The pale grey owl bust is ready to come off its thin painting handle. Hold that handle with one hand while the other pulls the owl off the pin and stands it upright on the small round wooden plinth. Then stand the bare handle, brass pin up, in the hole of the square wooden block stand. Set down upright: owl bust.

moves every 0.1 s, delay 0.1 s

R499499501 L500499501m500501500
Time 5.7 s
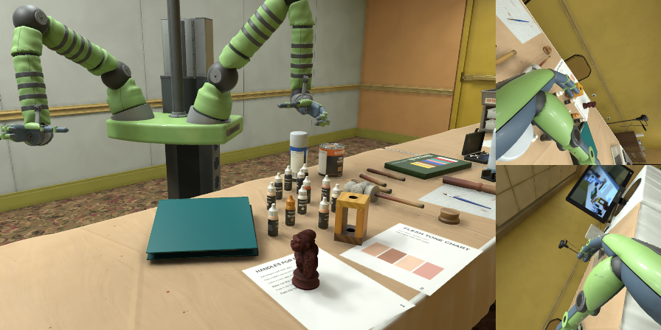C516 R363553509581489442441490420118t515472641i523610644m506610644e325477590 L545548560445504417419472552118t515527641i523390644m506390644e542449618

L504500497503501501500t500495502i500506500m500506500
R499499501 L512501491507502502500t500489502i500512500m500512500
L521502483512503503500t500489502i500512500m500512500
L530503475517504503500t500491503i500512500m500512500
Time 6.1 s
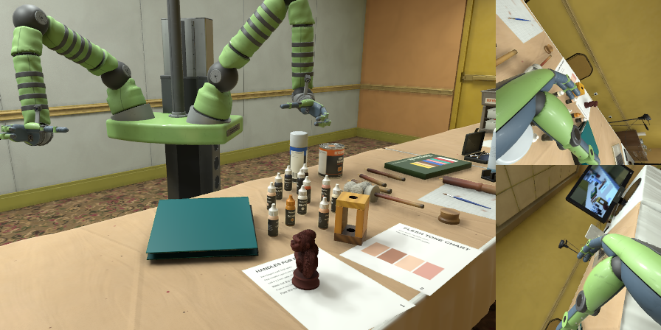C516 R363553509581489442441490420118t515472641i523610644m506610644e325476590 L547549558443507418421468552102t515518643i523400644m506400644e541448618

R500499501 L537505469521504504500t500491500i500505500m500505500
L543506464524504503500t500492499i500505500m500505500
L547507462526504502500t500495498i500504500m500504500
L550508460527504501500i500504500m500504500
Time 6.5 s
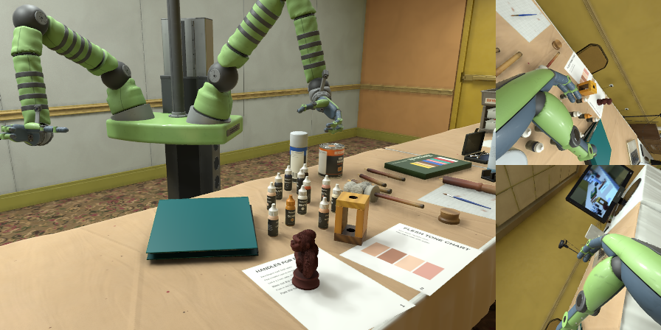C516 R363553509581489442441490420118t515472641i523610644m506610644e325476590 L559552548438523425425453547087t515510645i523408644m506408644e536445617

L552510459527503499500
L553513458527501497500t500496498
L553515458527499494500t500498501i500503500m500502500
L552517459526497491500t500494502i500506500m500503500
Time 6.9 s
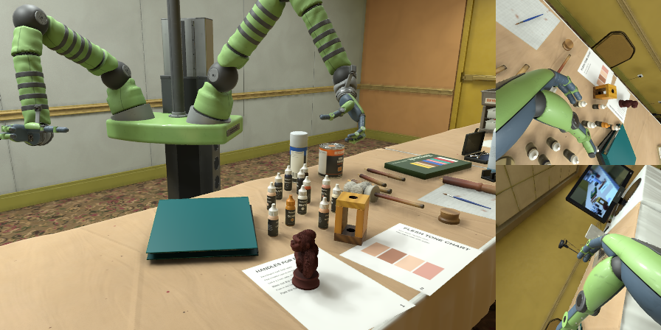C516 R363553509581490442441490420118t515472641i523610644m506610644e325476590 L574557536436543437426442535083t515509643i523411644m506410644e537447611

L550518462525495488500t500499500i500499500m501500500
L546520466522492485500i500498500m500499500
L539521472519489483500
L532522478516486481500
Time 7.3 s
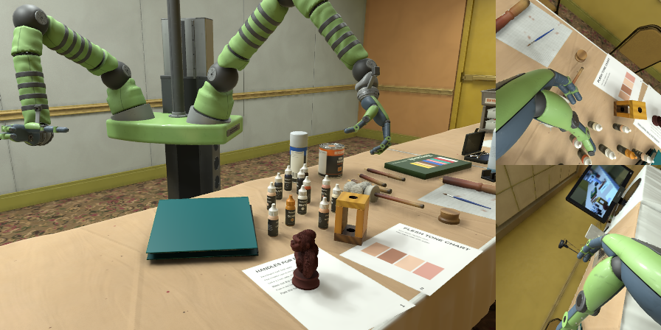C516 R363553509581490442441490420118t515472641i523610644m506610644e325476590 L590565525447566447417446516082t515508643i523411644m506411644e538453600

L524522484512484481500
L517521490509482481500
L509521496506480481500
L503520501504479482500
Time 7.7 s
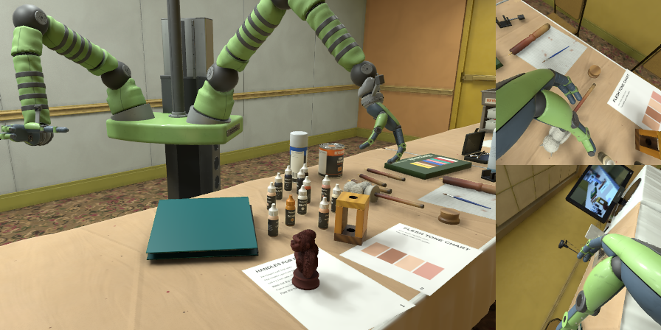C516 R363553509581490442441490420118t515472641i523610644m506610644e325476590 L598573521470580448407463495082t515508643i523411644m506410644e533455591

L498520505503478482500
L495518509501477483500
L491518511500477484500
L489516513499476485500
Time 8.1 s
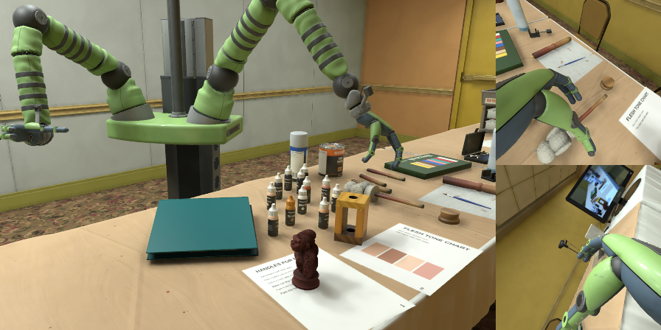C516 R363553509581490442441490420118t515472641i523610644m506610644e325476590 L599579522498584446406480473082t515508643i523411644m506410644e523456581

L486516515498476486500
L484515516497476486500
L482515517496476487500
L481514519496475488500
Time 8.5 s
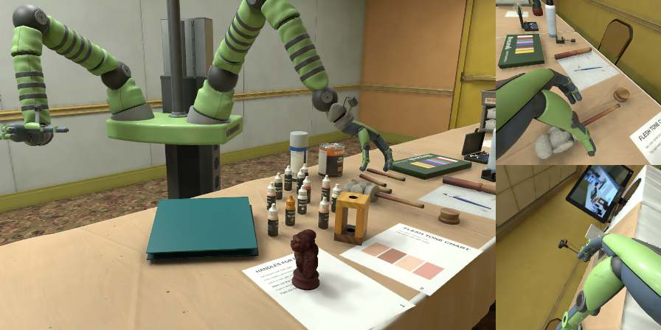C516 R363553509581490442441490420118t515472641i523610644m506610644e325476590 L596584526523581446414492450082t515508643i523411644m506410644e514460571

L480514519496476489500
L480513518495476490500
L481511516495479491500
L483509514496481492500
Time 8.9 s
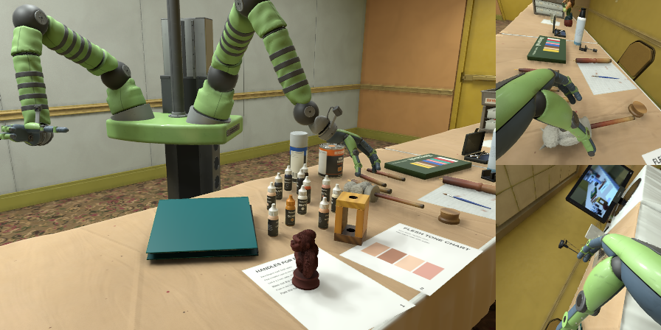C516 R363553509581490442441490420118t515472641i523610644m506610644e325476590 L591588531545574450428497431082t515508643i523411644m506410644e505465563

L487507512497486494500
hold
hold
hold
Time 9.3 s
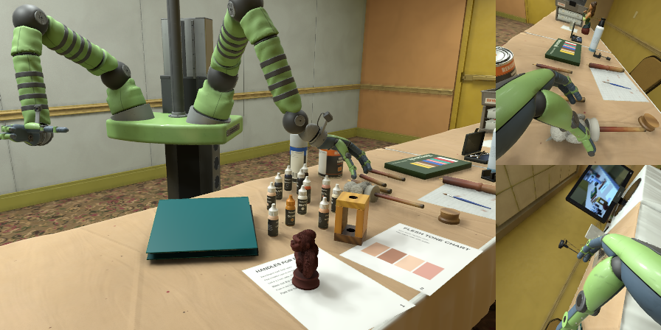C516 R363553509581489442441490420118t515472641i523610644m506610644e325476590 L589589534555570455437499422082t515508643i523411644m506410644e502468560

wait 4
L499498501
hold
hold
hold
L500501501t500499500m500501500
L501511499t500498501i500502500
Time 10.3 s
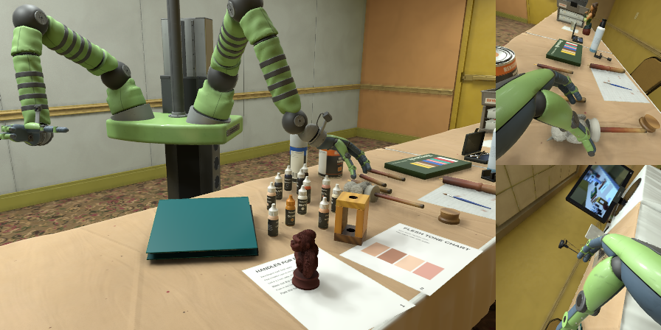C516 R363553509581489442441490420118t515472641i523610644m506610644e325476590 L589589534555571455437499422082t515508643i523411644m506411644e502468560

L503523498t500494502i500504500m500502500
L504534496500501500500t500499500i500501500m500501500
L504538495t500499500i500502500m500503500
L503534496t500495500i500507500m500508500
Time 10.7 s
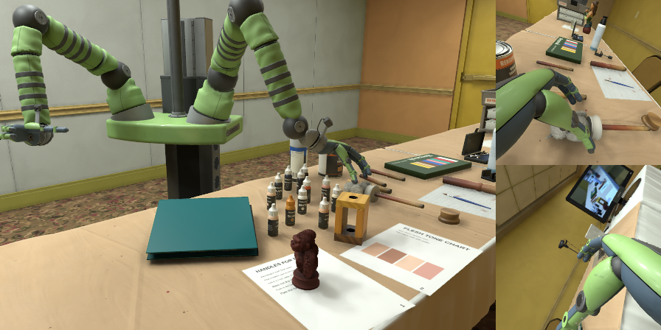C516 R363553509581490442441490420118t515472641i523610644m506610644e325476590 L589596533554571455437499423077t515504644i523413644m506412644e503476555

L502526498t500489502i500512500m500512500
L501516499t500488502i500512500m500512500
Lt499500500i500503500m500503500
L500507500500500501500t498491502i499505499m500501499
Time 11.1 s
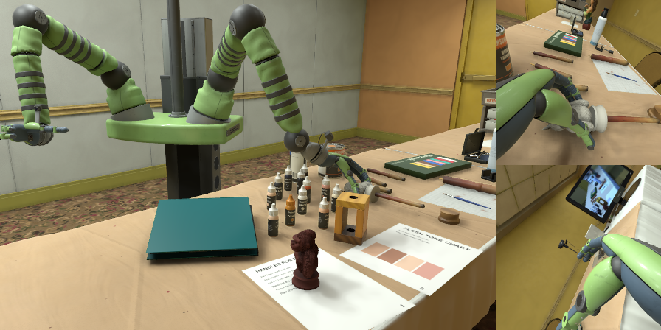C516 R363553509581489442441490420118t515472641i523610644m506610644e325476590 L590603533555570454437499423064t517500645i524420644m506421644e503481552

Lt498481503i498511498m500504498
Lt498472504i498516497m500507498
Lt498474503
hold
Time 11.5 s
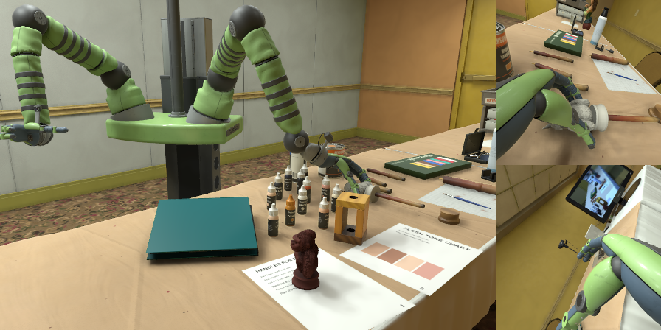C516 R363553509581489442441490420118t515472641i523610644m506610644e325476590 L590603532555570454437499423061t517496647i524420644m506420644e503482552

Lt497479501i497517496m500508498
R502499501t500503501i500497500m500497500 L501503500
R510499500502499503500t500508502i500492500m500492500 L501496500
R521500498504498506500t500510502i500488500m500488500 L501486500e496488505
R533500497507497509500t500510503i500488500m500488500 L500472499500503499500
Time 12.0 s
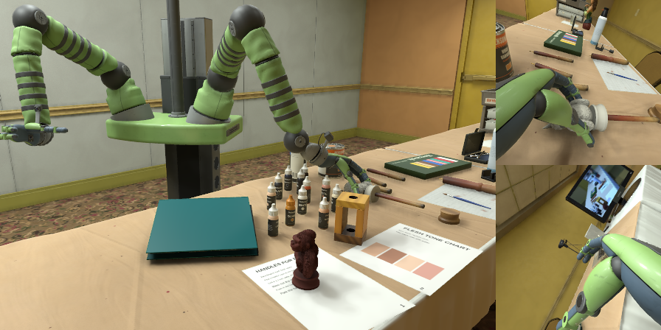C516 R365554509581492442442490419108t515480643i523602644m506603644e326475590 L590603532554571455437499423061t514496646i523419644m506420644e503481553

R541500496509496511500t500510501i500488500m500488500 L498458497500507497500
R549500495511495513500t500510500i500488500m500488500 L495450494500513494500
R556500494512495515500i500488500m500488500e539474503 L492448491501518492500t503479502
R561501493512494516500t500505500i500488500m500488500e543473504 L491450489501522490500
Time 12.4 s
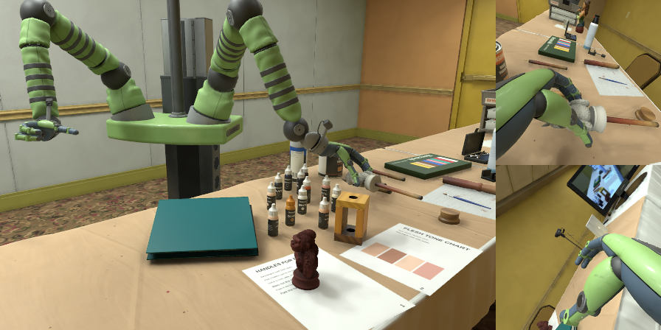C516 R379555507584508446447492416081t515492644i523587644m506588644e334469591 L589590530552569449429502430061t513496646i523419644m506419644e501471558

R564502493513494517500t500505501i500488500m500488500 L489454487501524489500
R565501493513494516500t500507499i500488500m500488500 L489458486500525489500
R565501492513494516500t500508499i500489500m500488500 L487463486500525489500
R566501492513493515500t500506500i500495500m500495500e545482506 L486467486500525489500
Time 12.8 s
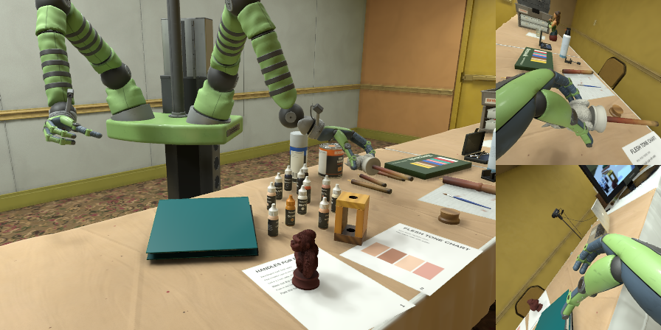C516 R399557505584529454453495412060t515497645i523572644m506573644e348461593 L586577525545564438414512450061t514496646i523419644m506419644e501462564

R566501492512493514500t500509501i500496500m500496500e546485505 L486471486500525488500
R566500492512493513500t500512501e547488505 L485474485500525488500
R565500492511494512500t500512501 L485478485500526488500
R565500492511494511500t500503501i500497500m500498500 L484481486501526489500t503480502m500509498
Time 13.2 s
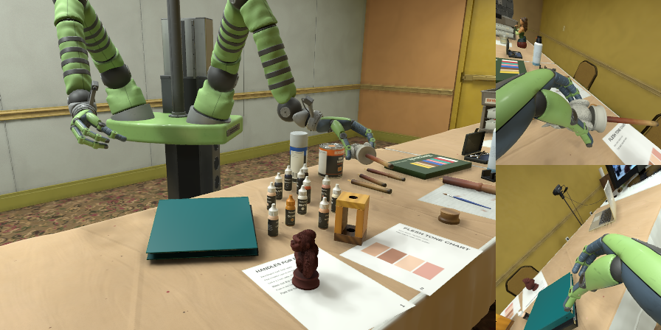C516 R419558502582546465461501408044t515510646i523568644m506569644e361457594 L581569520535559428406523474061t514496646i523419644m506419644e503458568

R566501493511494510500t500508501i499493498m500496499 L484483486501526489500
R566500493510493509500t500502501i500499500m500499500 L483486486501525489500
R566500492510493508500t500502500i500503500m500501500 L483488486500525489500
R566500492509493507500 L484490487500525488500
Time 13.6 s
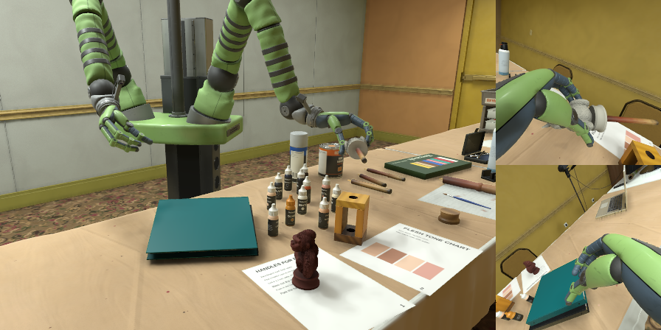C516 R439560500579557477467508406037t515514647i523566643m506567644e373457594 L576564515521557421406534499061t515496647i523419644m506420644e506457570

R566500492509493506500 L484491488500526488500
R566499493508493505500 L484493488501526489500
R565499492507493504500 L484494489501526489500e508511493
R565498492506492503500 L484495489501525489500
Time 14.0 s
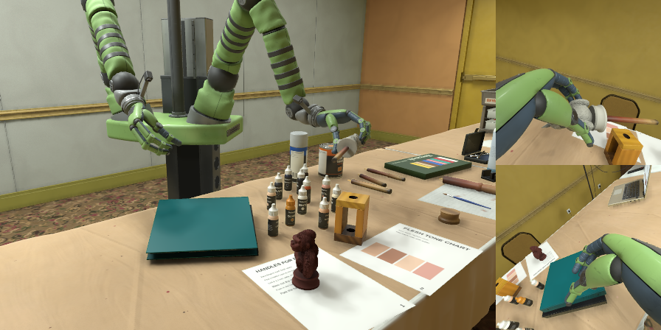C516 R459560498577563488473515405040t515513647i523568644m506568644e383462592 L570562510506556418414545524061t515496647i523419644m506420644e509459569

R565499492505492502500 L485495491500525489500
R565498493504492500500 L485496491500525489500
R565498493503492498500 L486495492500526489500
R564497493501491496500 L487496494501525489500
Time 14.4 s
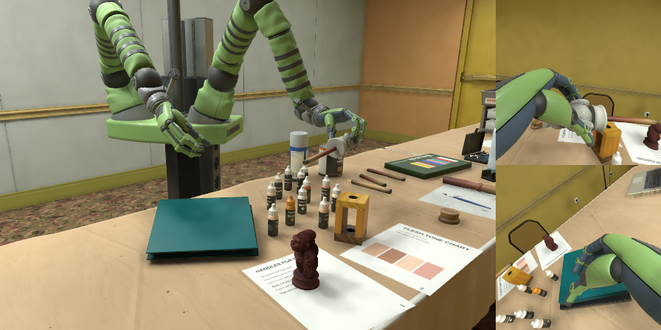C516 R479560496576565498481519404040t515513647i523568644m506568644e390471587 L565562507491557418429554545061t515496647i523419644m506420644e511463567

R564497492500491495500 L487495494501525489500
R563496493499490493500 L488494496501525489500e505513493
R562495493497490492500 L489493497501525489500
R558495494496491491500 L490492498501525489500
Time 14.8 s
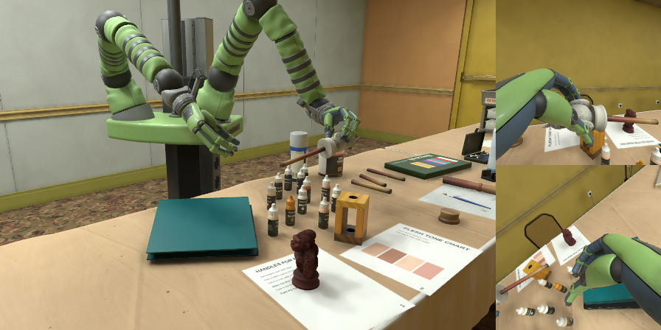C516 R499559494580560506493520402040t515513647i523568644m506568644e395486581 L561561506477560423451561562061t515496647i523419644m506420644e513466565

R553495494495491490500 L491492499501523490500
R545495495495493490500 L493492500500520491500
R537496496495494491500 L494493501500517493500
R524497497496496494500 L496494501500511495500
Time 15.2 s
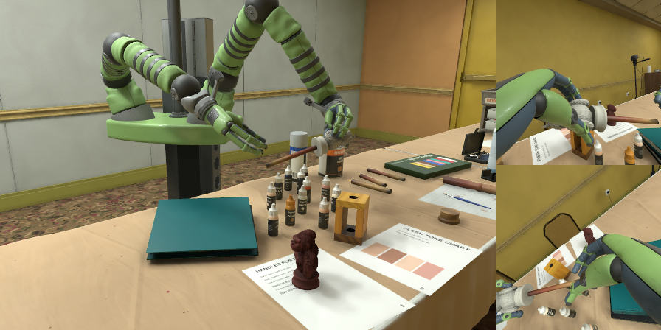C516 R515558492584553511503515401040t515513647i523568644m506568644e401502578 L558559505467563430472564572061t515496647i523419644m506420644e514468564

Lt501481502i499517497m500508498
R504498500499499498500
hold
L499498501
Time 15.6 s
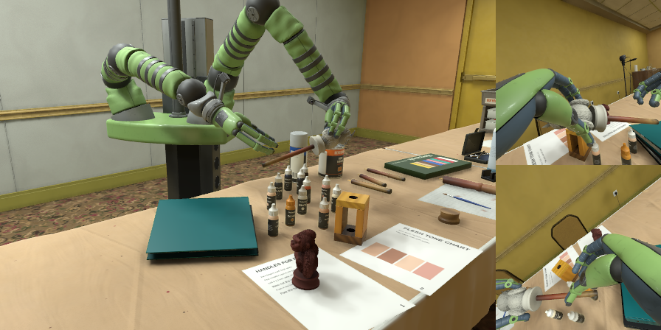C516 R518558491585551512506513401040t515513647i523568644m506568644e403507578 L557558505465564432477564573061t515495647i523419644m505420644e514468564

hold
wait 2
R498498502
R498498503 L498498501
R498497503
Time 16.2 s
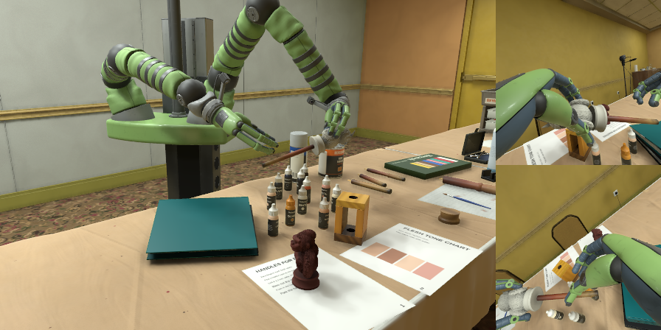C516 R518557491586551512506513401040t515513647i523568644m506568644e402507578 L557558505465564432477564573061t515495647i523419644m505420644e514468564

hold
hold
hold
R503509502500500499500t500504500i500496500m500496500
R507519503501500498500m500495500
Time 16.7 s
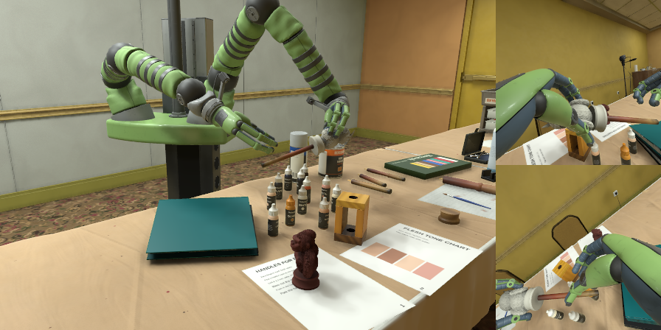C516 R518557492586551512506513401040t515513647i523568644m506568644e402507578 L557558505465564432477564573061t515495647i523419644m505420644e514468564

R509528505t500504500i500496500m500495500
R509529506501499498500t500504500i500496500m500495500 Lt500482502
R507524507t500504500i500496500m500495500
R505519507t499504500i500496500m500495500
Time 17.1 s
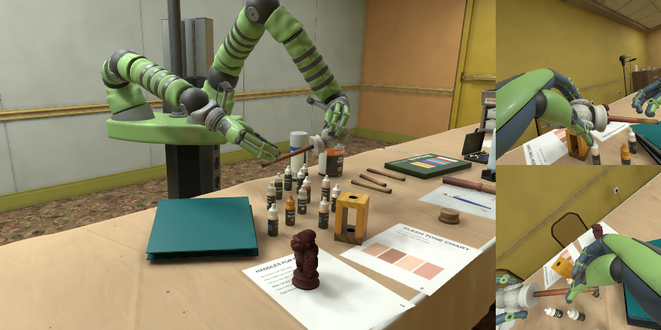C516 R521565493586549513506514401029t515518647i523563644m506561644e404514578 L557558505465564432477564573060t515495647i523420644m505420644e514468564

R502511505t499504500i500496500m500496500
Rt500504500i500496500m500498500
Rt500502500i500499500
Rt501509500i499495498m500497499
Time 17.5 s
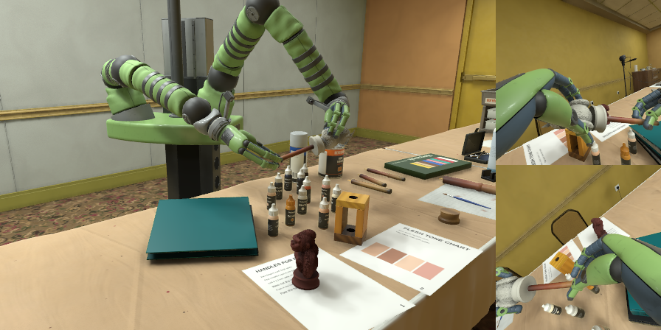C516 R522569494587548513507514401019t515523647i523558644m506557644e405516578 L557558505465564432477564573060t515495647i523420644m505420644e514468564

Rt500501500i500499500m500499500
Rt500506500i500496499m500498499 Lt502483501i498517497m501508499
Rt500498499i501501501m500501500
Rt500501500i500500501m500498501
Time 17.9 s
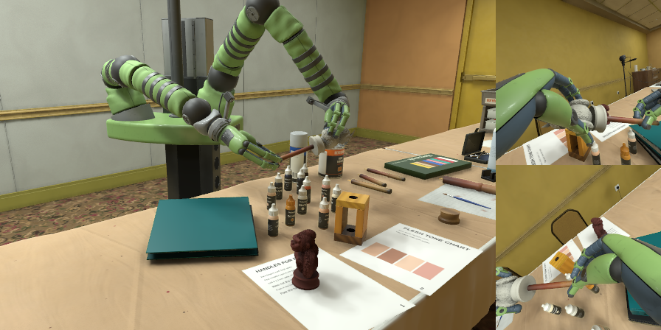C516 R522569494587548513507514401013t515528647i523555643m506555643e405516578 L557558505465564432477564573061t515496647i523420644m506420644e514468564

Rt500498500i500497501m500496501
hold
Ri500495500m500494500
Ri500495500m500494499
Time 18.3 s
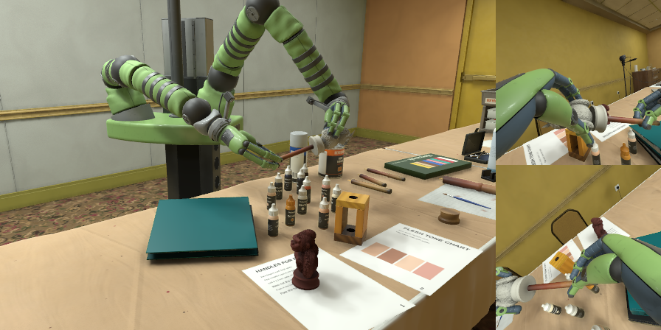C516 R522569494587548513507514401012t515526647i523552644m506552644e405516578 L557558505465564432477564573061t515496646i523420644m506420645e514468564

Ri500495500m500499499
Ri500497500
Rt500510500i499496497m500496498
Rt501520499i498491495m500492497
Rt501521499i498490495
Rt501518499
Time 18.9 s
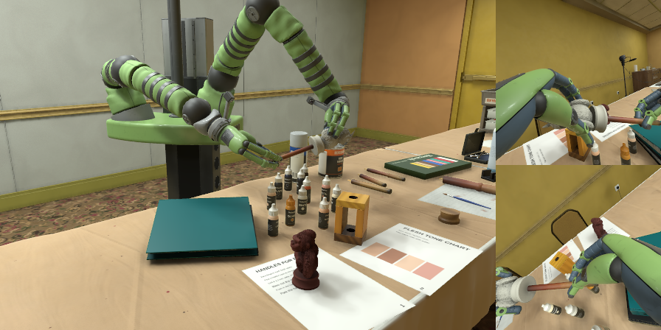C516 R522569494587548513507514401007t515528647i523549643m506550644e405516578 L557558505465564432477564573061t515496646i523420644m506420645e514468564

Rt502518499i497489495m499492496
Rm499491496 L500498502
Rt502519499i497488495 L503497502
L506496503
Rt502520499 L510494504
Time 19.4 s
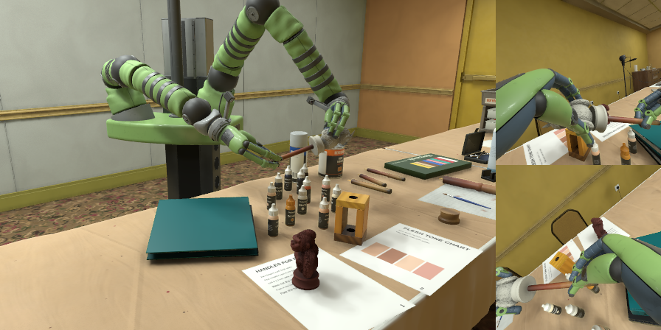C516 R522569494587548513507514401006t515528647i523549644m506549645e405516578 L557558505465564432477564573061t515496646i523420644m506420645e515468564

Rt502521498i497487493m500491495 L513493506e506505499
Rt502524498i496485493m500490495 L517492507
Rt502525497i496485492 L518492507
L513494505
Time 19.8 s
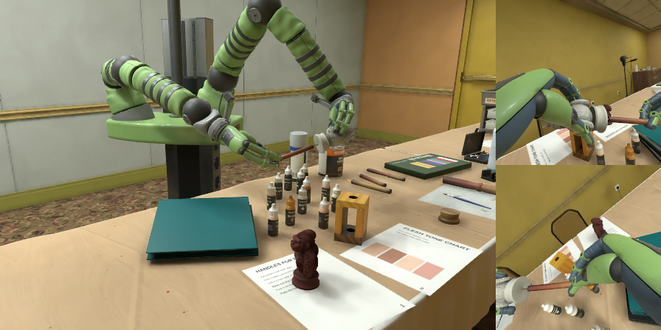C516 R522569494587548513507514401005t515529647i523549644m506549645e405516577 L562557507465564432477564573061t515496646i523420644m506420645e516469564

hold
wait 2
L500498502
hold
hold
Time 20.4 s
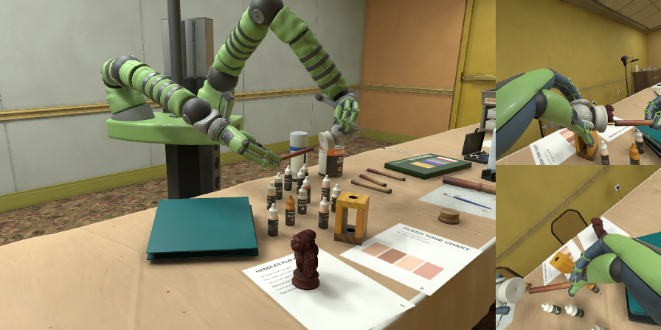C516 R522569494586548513507514401005t514529647i522549644m506549645e405516578 L564556507465564432477564573061t515496646i523420644m506420645e517469565

hold
R494500501t502519499i498488495m500492496
R490501499t502515499i499490496m500493496
R490501499t502512500i499492497m500494497
R493501500t502510500i498493497
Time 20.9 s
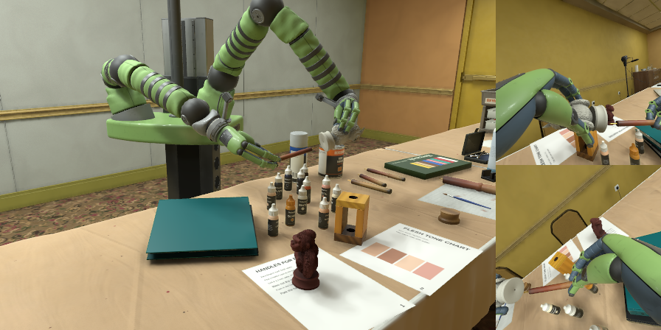C516 R520569493587548513507514401006t515529647i524549644m507549645e403516577 L564556507465564432477565573061t515496646i523420644m506420645e518469565

Rt501509500i498494497m499495497
Rt501508499
hold
Rt501508500i499495498m500496498
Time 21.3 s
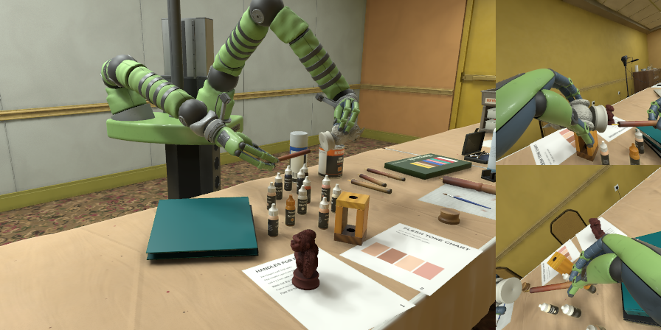C516 R519570493587548513507514401007t515527646i523549644m506549644e402516576 L564556507465564432477565573061t515496646i523420644m506420645e518469565

Rt501507500 L500498501500501499500
L502500500500501496500
Rt500507500 L506503500501502492500
L511506499502502487500
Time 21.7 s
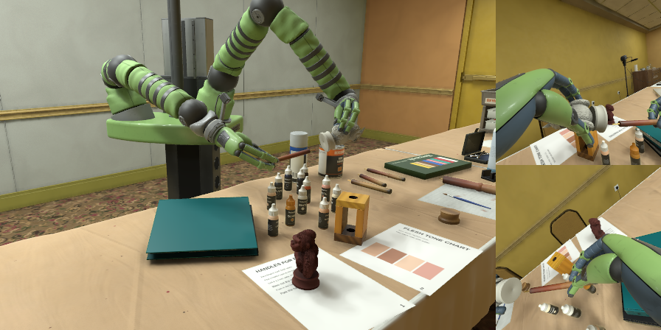C516 R519570493587548513507514401007t516527646i523549644m506549644e402516577 L565557507466566433480565573061t516496646i523420644m506420645e518470564

L516509498502502483500
L524512495503503479500
L533515493503503477500e504525486
L543517491504504475500e508532485
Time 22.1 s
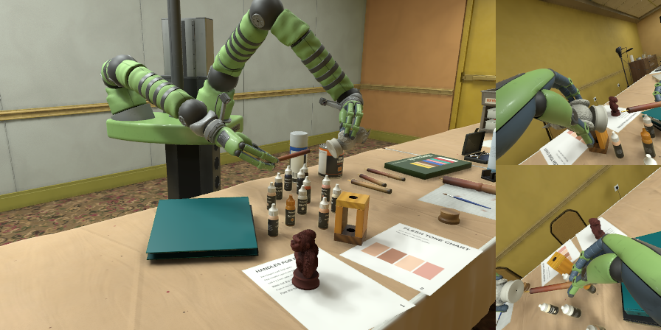C516 R519570493587548513507514401007t515527646i523549644m506549644e402516577 L572561506477573435495565576061t516496646i523420644m506420645e518474562

L550519489504504475500e513537486
L557520488504503475500e519540489
L561521487503503475500e523544491
L564521487503503475500
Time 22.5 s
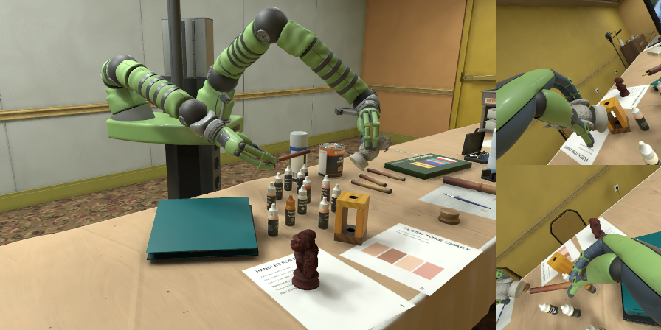C516 R519570493587548513507514401007t515527646i523549644m506549644e402516577 L589568502495579439514561578061t516496646i523420644m506420645e522485558

L564521486503503475500
L564522486503503475500
L563522486503503475500
L561522487503503475500e529550506
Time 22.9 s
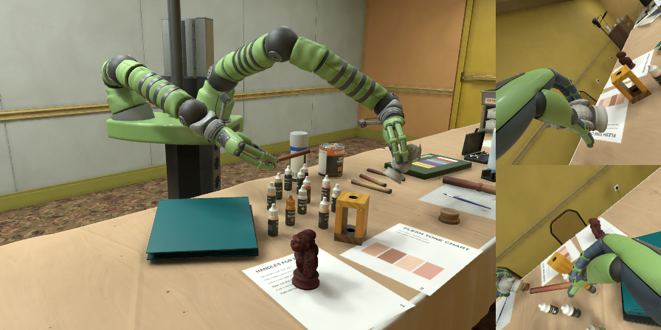C516 R519570493586548513507514401007t515527646i523549644m506549644e402516577 L610575497513580442532552579061t516496646i523420644m506420645e531499558

L558522488503503475500
L552521489503503474500
L545520491503503475500
L535517493503503476500
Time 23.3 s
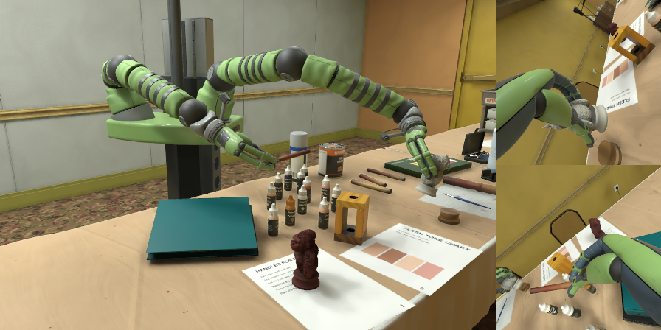C516 R519570493586548513507514401007t515527646i523549644m506549644e402516576 L628582494532577444547538580061t516496646i523420644m506420645e539513560

L526514495503503478500
L518511497502503481500
L512508498502502485500
L507505500501501490500
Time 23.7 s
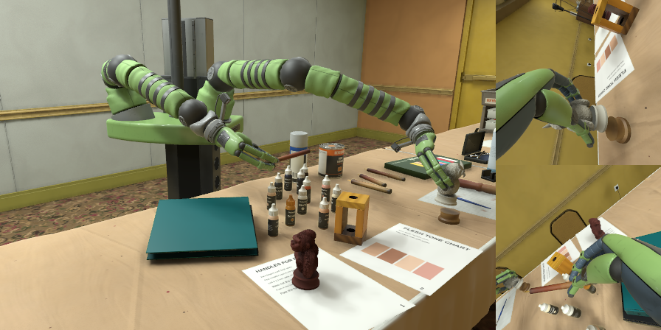C516 R519570493587548513507514401007t515527646i523549644m506549644e402516576 L636586492546570445556525579061t516496646i523420644m506420645e541519561

hold
hold
L500498501500500499500
hold
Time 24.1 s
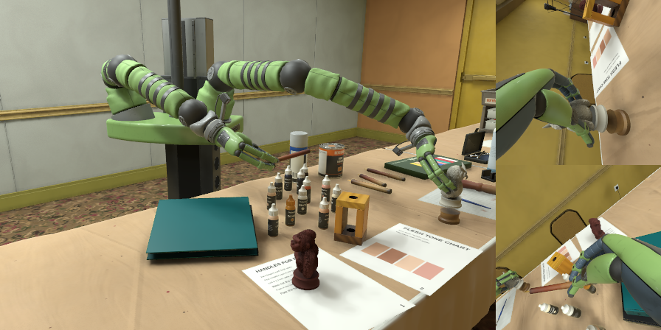C516 R519570493587548513507514401007t515527646i523549644m506549644e402516576 L637587492549568445558522579061t516496646i523420644m506420645e541520561

hold
L500502502500500499500
L501507502
L501510502500500498500
L501511502
L500509501
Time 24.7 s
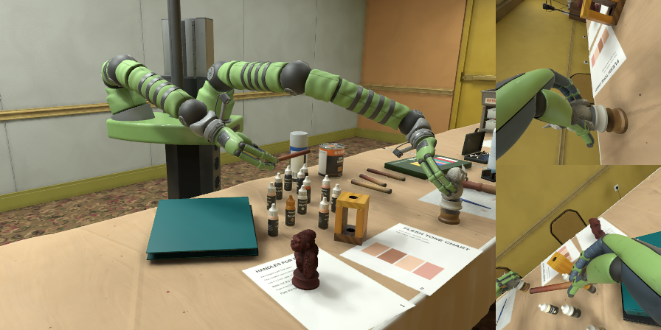C516 R519570493586548513507514401007t515527646i523549644m506549644e402516576 L638589492550568446558521579061t516496646i523420644m506420645e542521561

L499508501
hold
hold
hold
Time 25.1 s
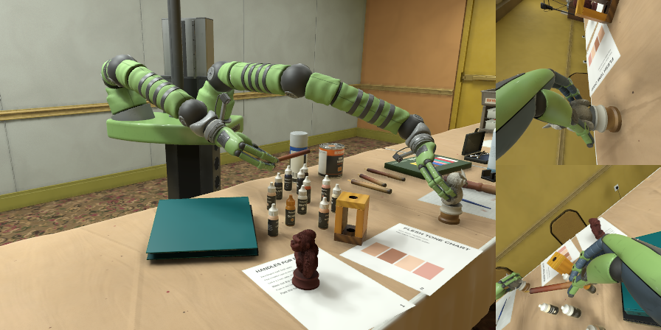C516 R519570493587548513507514401007t515527646i523549644m506549644e402516576 L638592492550567445558521579061t515496646i523420644m506420645e542523562

Lt501491501i499508499m500503499
Lt501500500i501500500m500501500
L499500501t500501500i500499500m500499500
Lt500501500i500499500m500499500
Lt500501500i499498500m500498500
Lt501502500i500498500m500497500
Lt501507498i500494499m500492499
